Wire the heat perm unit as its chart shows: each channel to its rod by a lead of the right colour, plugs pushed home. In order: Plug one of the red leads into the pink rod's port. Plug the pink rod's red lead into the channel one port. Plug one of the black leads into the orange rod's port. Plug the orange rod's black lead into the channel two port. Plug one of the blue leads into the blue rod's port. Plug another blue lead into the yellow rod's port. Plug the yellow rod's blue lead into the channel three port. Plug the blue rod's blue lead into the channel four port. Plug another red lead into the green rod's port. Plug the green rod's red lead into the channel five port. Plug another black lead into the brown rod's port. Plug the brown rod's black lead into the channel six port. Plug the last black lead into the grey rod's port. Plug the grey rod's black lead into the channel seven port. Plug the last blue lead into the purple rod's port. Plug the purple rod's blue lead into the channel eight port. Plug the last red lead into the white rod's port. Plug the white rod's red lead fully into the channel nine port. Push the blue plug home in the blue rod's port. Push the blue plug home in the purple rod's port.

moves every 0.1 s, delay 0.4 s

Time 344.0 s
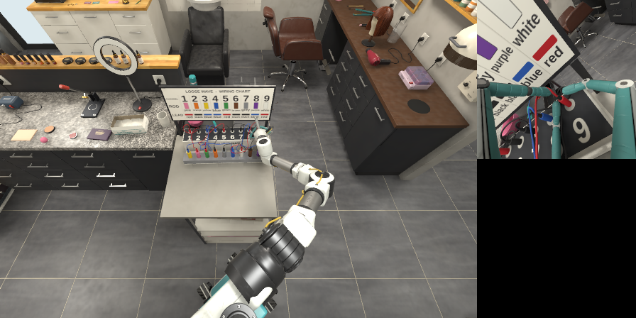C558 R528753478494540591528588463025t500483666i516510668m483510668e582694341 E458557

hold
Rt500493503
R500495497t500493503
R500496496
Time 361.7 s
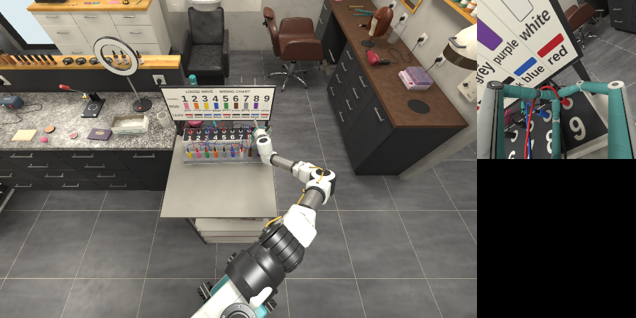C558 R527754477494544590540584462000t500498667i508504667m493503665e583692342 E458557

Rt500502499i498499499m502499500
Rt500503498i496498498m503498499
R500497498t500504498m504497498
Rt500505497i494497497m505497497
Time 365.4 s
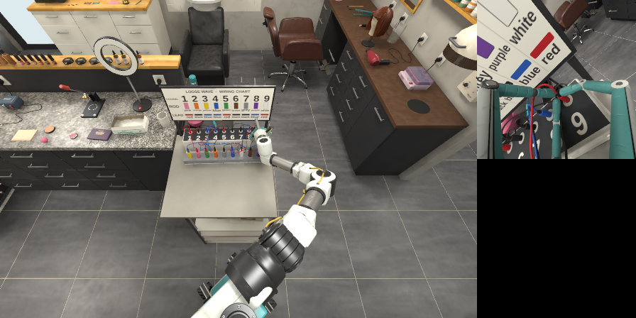C558 R528754476494545589527587458010t500492669i512506667m488507668e583692342 E458557

Rt500510494i487493493
Rt500511494i486492492m510495494
Rt500512493i484491491m512494493
Rt500513492i484491490m513493492
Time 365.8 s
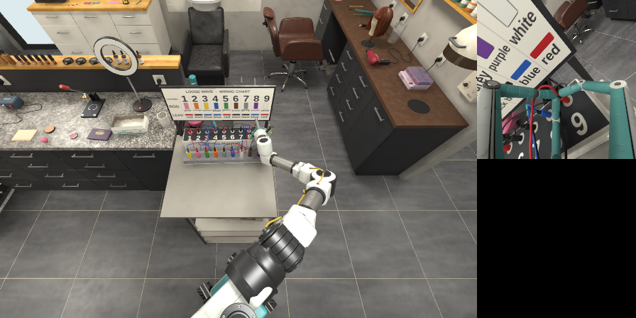C558 R528754476494545589527587458002t500496666i510506666m494503665e583692342 E458557

hold
Ri484490490
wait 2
R499499499
R499499500
R499499501
R498498501
R498497501
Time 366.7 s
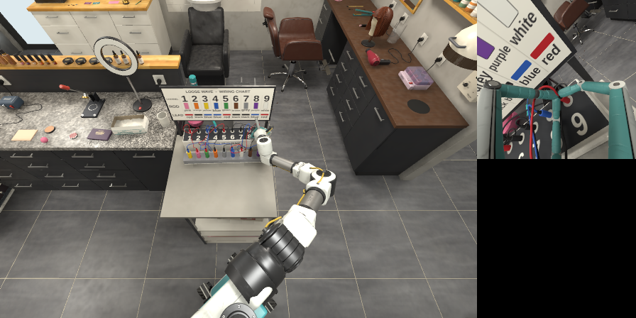C558 R528754476494545589527587458001t500496665i509505666m495503665e583692342 E458557

R498496500
R499495500
R499494499
hold
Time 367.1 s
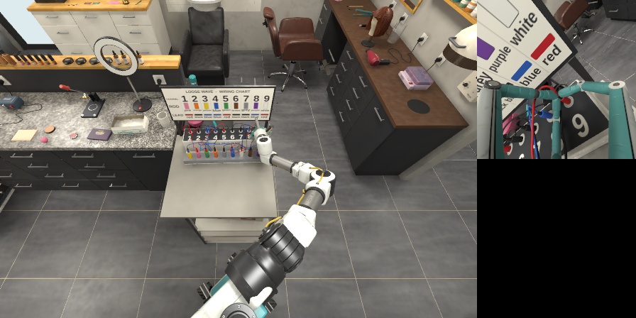C558 R528754477494545589527587458000t500497665i509505666m495503665e583693342 E458557

hold
Ri484490490
hold
Ri484489490
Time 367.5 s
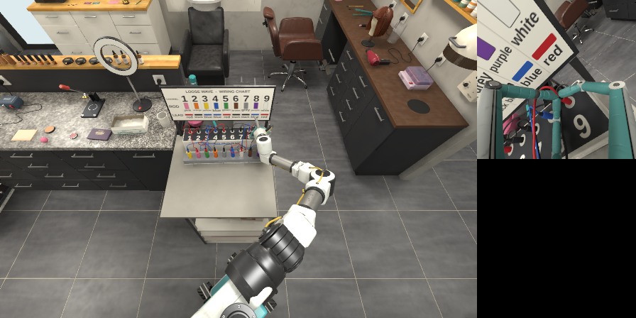C558 R527753477494545589527587458000t500497665i509506666m495504665e582692342 E458557

hold
R500495498
R500494498
R500493498t500511493
R500493498
Rt500511493
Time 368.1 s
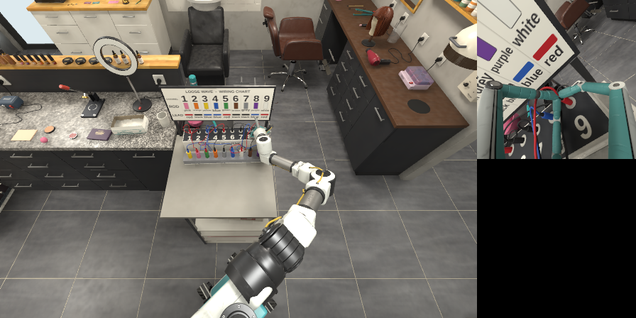C558 R527753477494545589527587458000t500498665i508506666m495504665e582692341 E458557

Rm514491492
R500494497
Ri484488490m514491491
hold
hold
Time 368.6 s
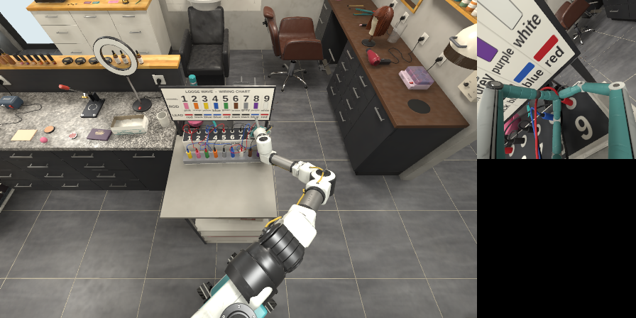C558 R527753477494545589527587458000t500499665i508507666m494504665e582692341 E458557

R500494497t500511493m514491491
R500492497
R500491497
R500491497
R500496497
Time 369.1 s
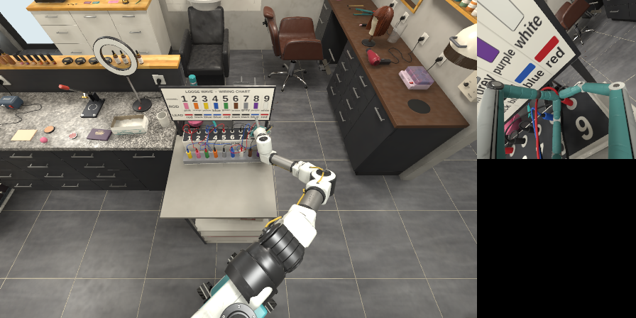C558 R527752477494545589527587458000t500500665i508507666m495504665e582692341 E458557

R500497498
hold
R500498498
hold
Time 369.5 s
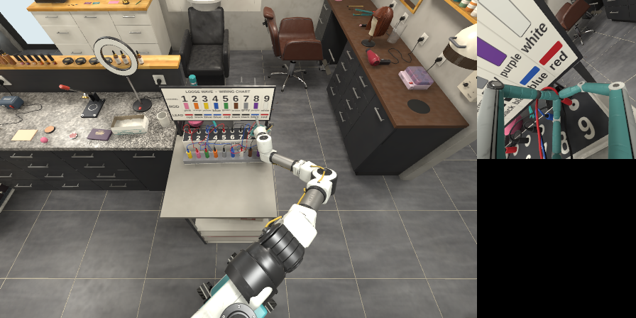C558 R527750477494545589527587458000t500500665i508507667m495504665e583690342 E458557

hold
R501500498
R502503497
R502504497
R500505497
R499504498
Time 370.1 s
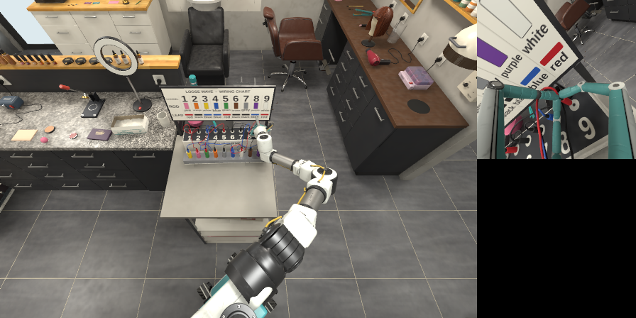C558 R527749477494545589527587458000t500500665i508507667m495504665e584690343 E458557

R498504499
R499505499
R499506500
R499508500t500512492
